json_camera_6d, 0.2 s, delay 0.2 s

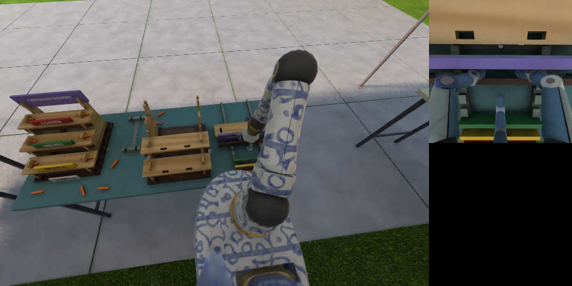R 188 -9 943, -2 34 94, 92 37 -11, 60, tips 0 -38 146, 33 19 147, -33 19 147. Base. Head -7 60. Camera 845, -1 -53 -85
{"arm": {"position": [0.188, -0.009, 0.943], "rotation": [0.386, -0.864, 0.322, 0.922, 0.369, -0.115], "gripper": 0.060, "thumb": [0.000, -0.038, 0.146], "index": [0.033, 0.019, 0.147], "middle": [-0.033, 0.019, 0.147]}, "base": [0.000, 0.000, 0.000], "head": [-0.122, 1.052]}

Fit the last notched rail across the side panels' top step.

{"arm": {"position": [0.189, -0.004, 0.950], "rotation": [0.387, -0.864, 0.321, 0.922, 0.370, -0.116], "gripper": 0.060, "thumb": [0.000, -0.038, 0.146], "index": [0.033, 0.019, 0.146], "middle": [-0.033, 0.019, 0.146]}, "base": [0.000, 0.000, 0.000], "head": [-0.122, 1.052]}
